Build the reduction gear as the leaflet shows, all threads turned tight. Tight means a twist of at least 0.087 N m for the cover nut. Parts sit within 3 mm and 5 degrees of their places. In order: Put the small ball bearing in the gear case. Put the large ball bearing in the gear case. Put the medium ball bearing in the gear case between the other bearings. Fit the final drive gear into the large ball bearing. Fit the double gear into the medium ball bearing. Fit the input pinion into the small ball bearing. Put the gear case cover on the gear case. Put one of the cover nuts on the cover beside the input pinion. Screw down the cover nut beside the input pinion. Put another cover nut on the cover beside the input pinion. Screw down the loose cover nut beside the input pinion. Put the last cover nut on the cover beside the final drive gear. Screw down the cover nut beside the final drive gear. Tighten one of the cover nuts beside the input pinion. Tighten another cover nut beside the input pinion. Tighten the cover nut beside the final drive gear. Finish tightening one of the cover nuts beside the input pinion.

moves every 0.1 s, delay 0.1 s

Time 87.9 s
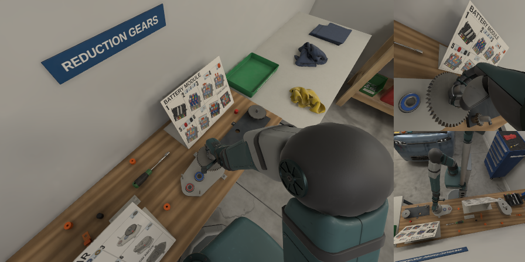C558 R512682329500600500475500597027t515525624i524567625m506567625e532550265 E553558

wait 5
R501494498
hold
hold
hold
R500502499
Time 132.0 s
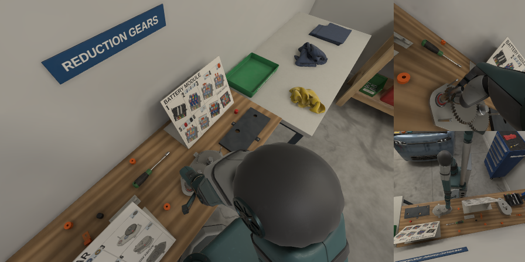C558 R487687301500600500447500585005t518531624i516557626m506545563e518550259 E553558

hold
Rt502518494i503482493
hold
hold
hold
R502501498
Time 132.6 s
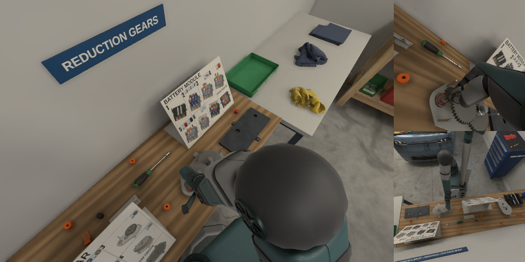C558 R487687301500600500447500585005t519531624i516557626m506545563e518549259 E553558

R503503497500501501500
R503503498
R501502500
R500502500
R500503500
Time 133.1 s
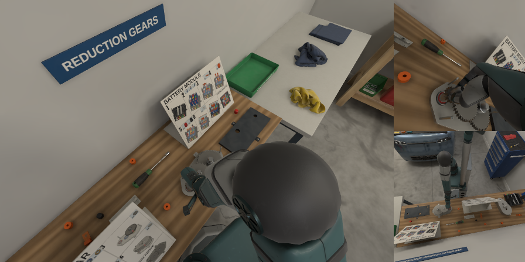C558 R488689300500600500448500585005t519531624i516557626m506545563e517550260 E553558

R500502500
R499501501
R499501501
R499502501t502518494
R499502500
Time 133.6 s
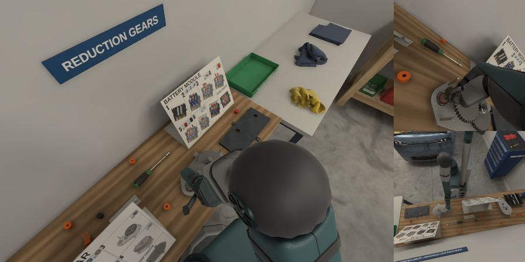C558 R488690301500600500447500585005t519531624i516557626m506545563e517552261 E553558

R500502500
R500503500
R500503500
R501503499
R501504499
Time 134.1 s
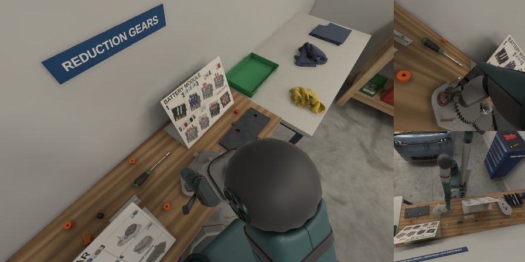C558 R487691301500600500447499585004t521532624i516557626m506545563e516553263 E553558

R501505500
R500506500
hold
hold
R501506500
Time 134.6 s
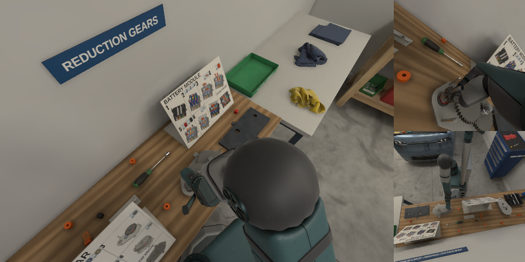C558 R487692301499600500447499585004t521532624i516557626m506545563e515553263 E553558

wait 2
R501505500
R501503500
R501502500
R501501500
R501500499
R501498499
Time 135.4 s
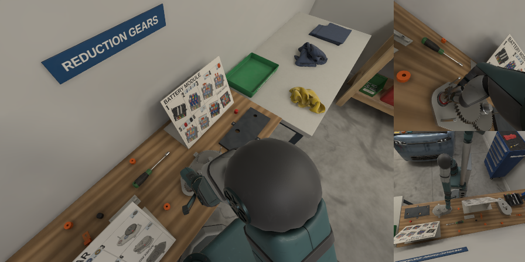C558 R487691301500600500447499585004t521532624i516557626m506545563e516553263 E553558

R501497500
R500496500
R500495500
R500493500
R500491500
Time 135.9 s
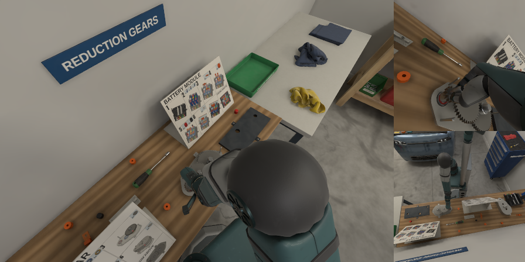C558 R488690301500600500447500585004t521532624i516557626m506545563e516552261 E553558

R500490499
R501493499
hold
hold
hold
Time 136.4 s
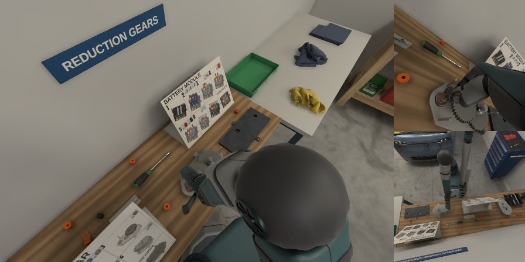C558 R488687301500600500447500585004t522532624i516557626m506545563e518549259 E553558

hold
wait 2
R500501499500499500500
R501503497500499499500
R501504498
R500503499
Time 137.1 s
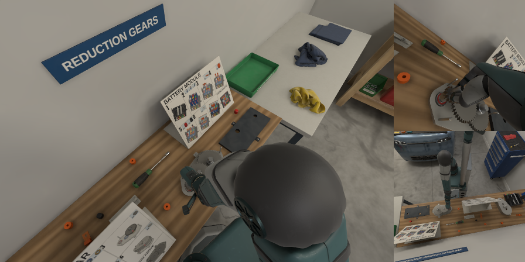C558 R488688301500600500447500585004t522532624i516557626m506545563e518550259 E553558

R500502500
R500502500
R499502500
R498502501
R499502501
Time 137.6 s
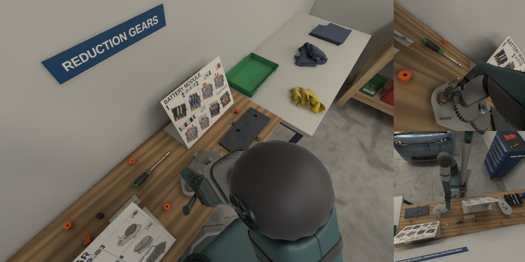C558 R488690301501600500447500585004t522532624i516557626m506545563e517551261 E553558

R499502500
R500502500
R500502500
R500502500
R500502500
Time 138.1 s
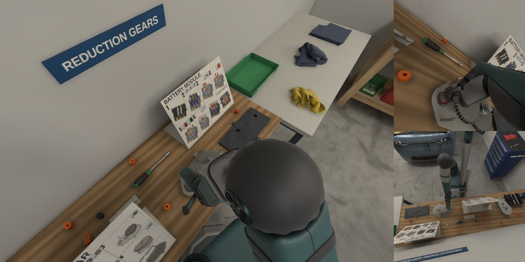C558 R487691301501600500447500585004t522532624i516557626m506545563e516553262 E553558

R500503499
R500504499
R500505500
R500506500
hold
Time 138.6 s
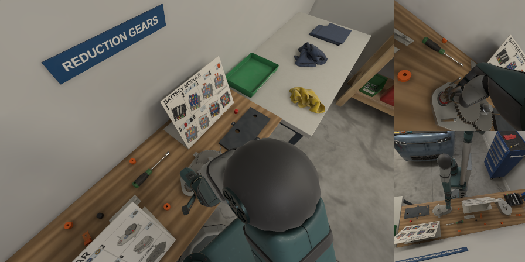C558 R487692301500600500447500585004t522532624i516557626m506545563e515553263 E553558

R501506500
hold
hold
Rt498517495
hold
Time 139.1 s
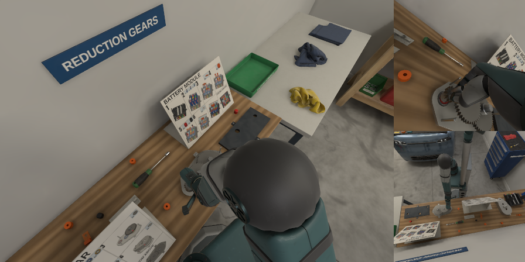C558 R487692301500600500447500585004t522532624i516557626m506545563e515553263 E553558

hold
R501505500
R501504500
R501502500
R501501500
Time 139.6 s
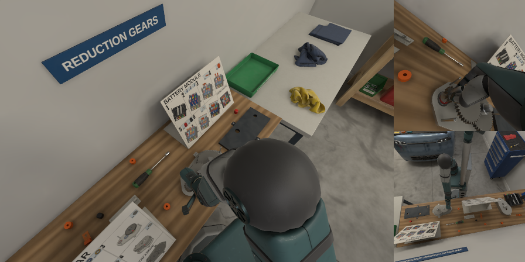C558 R487692301500600500447500585004t521532624i516557626m506545563e515553263 E553558

R501500500
R500498500
R500497500
R500496500
R501495500
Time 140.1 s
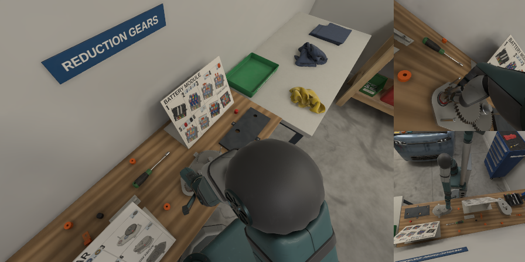C558 R487691301501600500447500585004t521532624i516557626m506545563e516552262 E553558

R500493500
R500491499
R500491499
R500494499
R500497500
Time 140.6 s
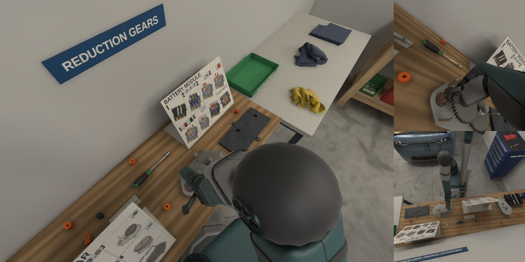C558 R487688301501600500447500585004t521532624i516557626m506545563e518550259 E553558

hold
R500499500
hold
hold
Rt500518494
hold
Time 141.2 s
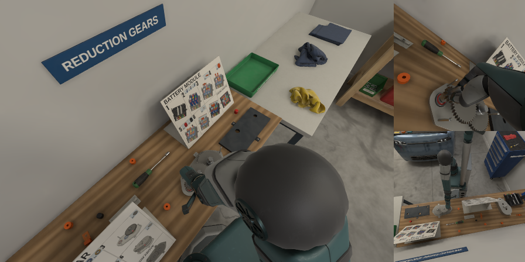C558 R487687301500600500447500585004t521532624i516557626m506545563e518549259 E553558

hold
R501501499
R502503498
R502504498
R501503499
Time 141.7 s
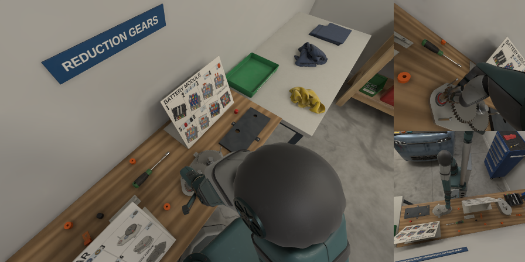C558 R488688301501600500447500585004t521532624i516557626m506545563e518550259 E553558

R500502500
R499502500
R499502500
R499501501
R499501501
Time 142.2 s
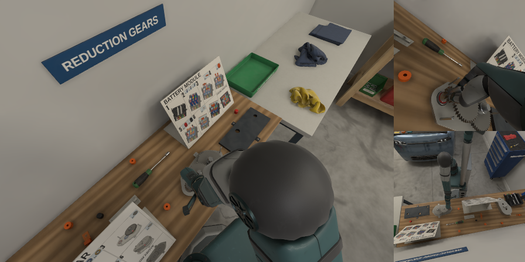C558 R488690301501600500447500585004t521532624i516557626m506545563e517551261 E553558

R499502500
R499502500
R500502500
R500502500
R500503500
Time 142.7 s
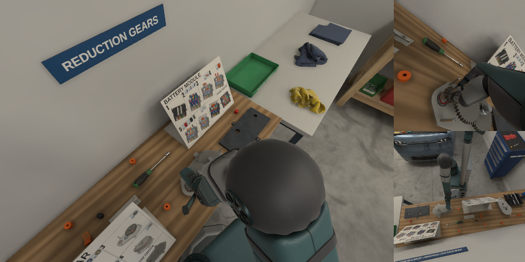C558 R487691301501600500447500585004t521532624i516557626m506545563e516552262 E553558

R500503500
R500504499
R500505500
R501506500
R501507500
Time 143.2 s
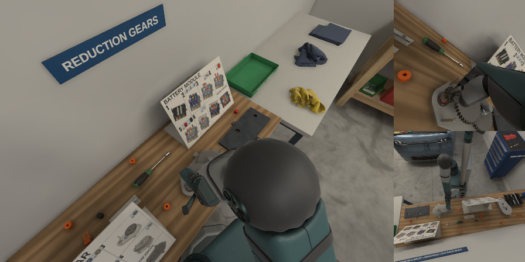C558 R487692301500600500447500585004t521532624i516557626m506545563e515553263 E553558

hold
Rt496517494i503481492
hold
hold
R501505500
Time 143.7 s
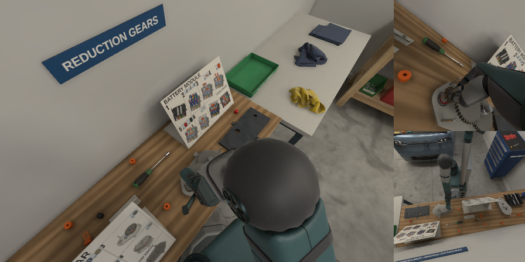C558 R487692301500600500447500585004t521532624i516557626m506545563e515553263 E553558

R501503500
R501502500
R501501500
R501499500
R501498500
